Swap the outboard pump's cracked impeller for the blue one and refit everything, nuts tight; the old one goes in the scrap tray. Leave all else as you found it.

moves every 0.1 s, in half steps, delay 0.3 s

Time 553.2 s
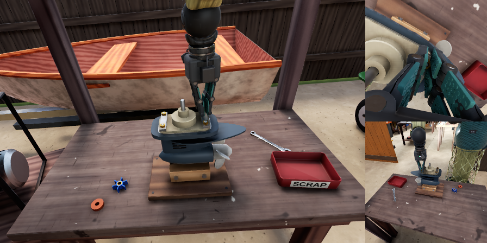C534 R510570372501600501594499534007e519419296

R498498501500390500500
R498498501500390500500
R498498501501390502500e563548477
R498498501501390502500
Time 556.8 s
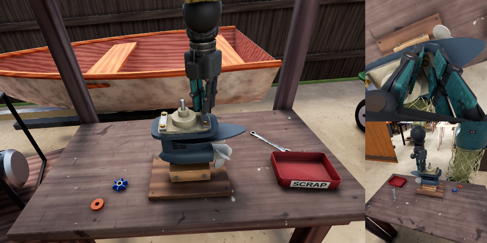C534 R510567373500600501573500431018e502414300

R499500498500610500500
R499502498500610500500
R497506499501610502500
R497508499500610500500
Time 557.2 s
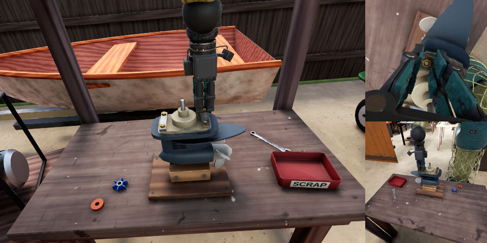C534 R510567373500600501498501400018e487413304

R499510498500606500500
R497508499500586500500e446520518
R499506498500562500481
R502504499500536500500
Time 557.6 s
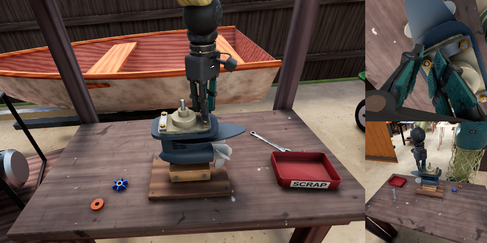C534 R510569372500600500425500434018e470416309

hold
hold
R500502500500494500500
R500502500500474500500
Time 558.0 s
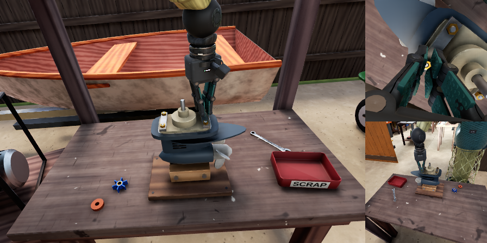C534 R510570372500600501405500469008e460420312

R500502500500448500500
R500502500500420500500
R500502500500398500500
R500500500500390500500
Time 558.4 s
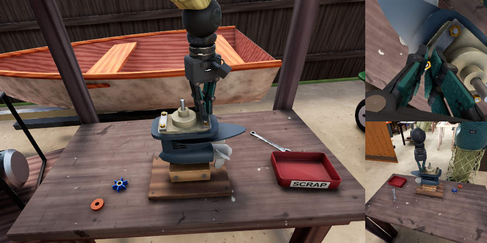C534 R510570372500600500410500457007e462419312

R498500501500388500500
R498500501500388500500e585490476
R498500501500388500500
R498500501501390502500
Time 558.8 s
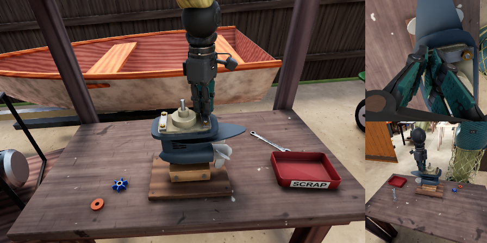C534 R510570372501600500463501407007e474416309

R498500501499390503500
R498500501498390501500
R498500501500390500500
R498500501501390502500
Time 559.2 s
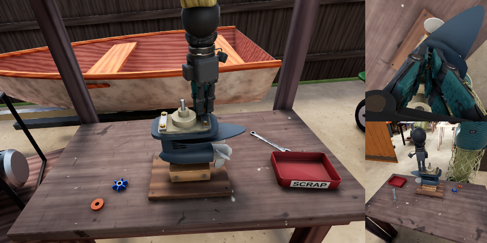C534 R510570372501600501544500410007e491414304

R498500501499390503500e587520472
R498500501500390500500
R498498501500392500500e586528473
R498498501500390500500
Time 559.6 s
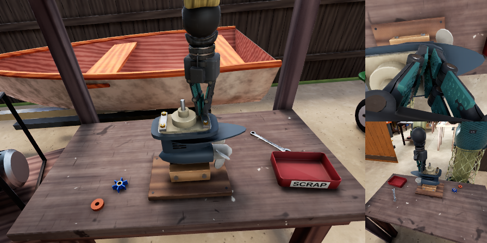C534 R510570372500600501596500473007e507416299

R498498501500390500500
R498498501498390501500
R498498501498390501500
R498498501500390500500
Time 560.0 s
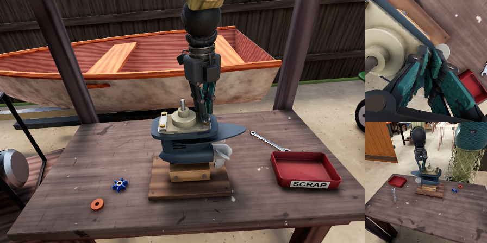C534 R510570372501600501585499553007e525422294

R498498501501390502500e567546476
R498498501500390500500
R498498501500390500500
R498498501500390500500e551546481
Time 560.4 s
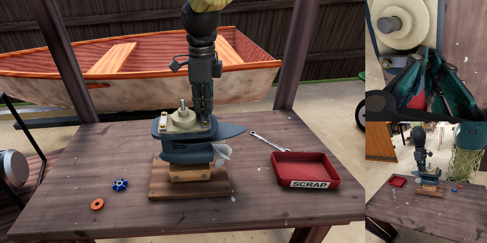C534 R510569372501600501517499598007e539429290

R498498501500396500500
R500498500500436500500
R498498501500478500500
R498498501
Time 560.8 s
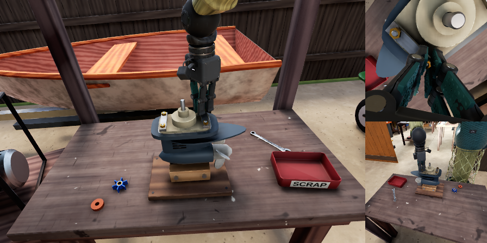C534 R510569372501600501439500580007e551439286

hold
R498498501500500500511
hold
hold
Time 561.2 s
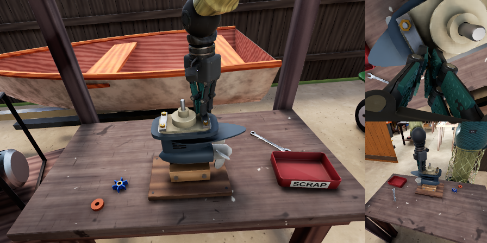C534 R510569372500600501425500566007e554442285

R499500498498502501500
R499498498498510501500
R500494500500548500500
R500490500500588500500e472466504
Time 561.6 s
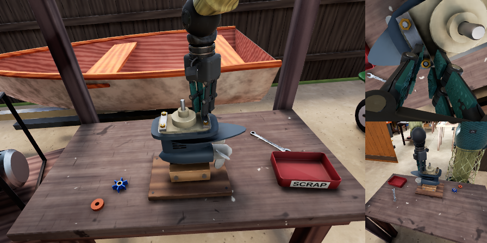C534 R510569372500600501425500566018e554442285

R498488501500606500500e464462509
R500490500500610500500e456456511
R500494500500612500500e450454514
R500498500500612500500
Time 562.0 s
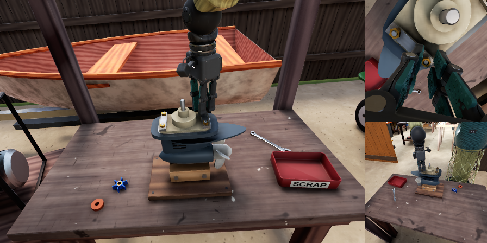C534 R510568372500600500461500592018e551438286

R498498501500610500500
R498498501500610500500
R500498500500610500500e435464523
R500500500500610500500
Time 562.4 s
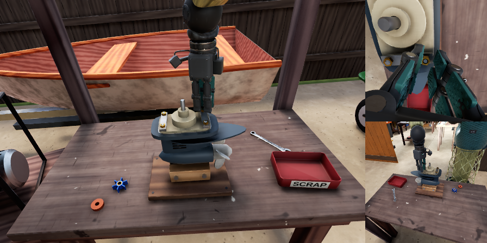C534 R510567373500600501542500591018e540429288

R500500500500610500500
R497500499500610500500
R497498499500610500500e426476523
R500498500500610500500
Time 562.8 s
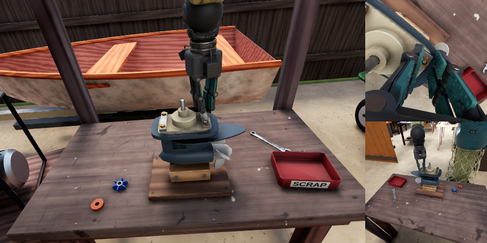C534 R510567373500600501596500529018e525420293

R500500500500610500500
R500500500500610500500
R497500499500612500500
R499500498500610500500e430496523
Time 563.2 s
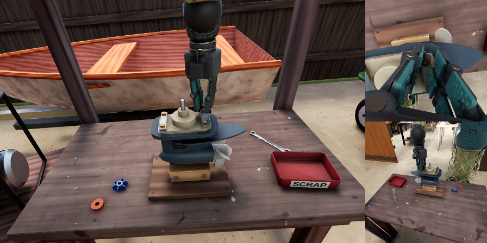C534 R510567373500600501586501449018e509415298

R500500500498610501500
R502500499501610502500
R497504499500610500500
R496506497500610500500
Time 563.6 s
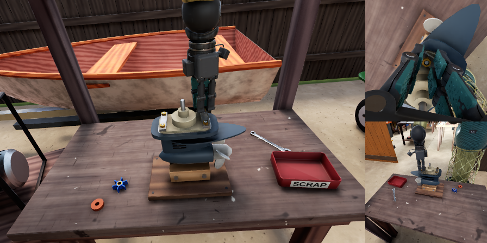C534 R510567372500600501519501402018e492413303

R497508499500608500500
R499510498500606500500
R497510499500588500500
R497506499500564500481
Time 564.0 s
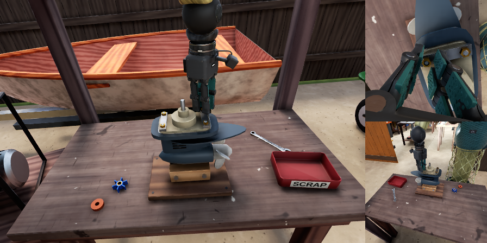C534 R510568372500600501440501420018e475415308

R498502501500534500500
hold
hold
R500500500500496500500
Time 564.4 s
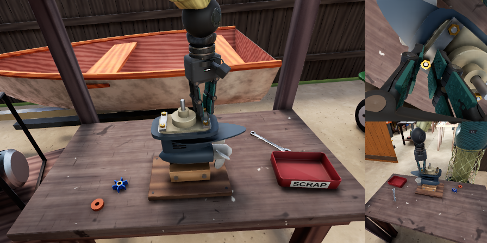C534 R510569372500600500406500467015e461419312

R500500500500476500500e526492493
R500500500500448500500
R500500500500420500500
R500500500500400500500
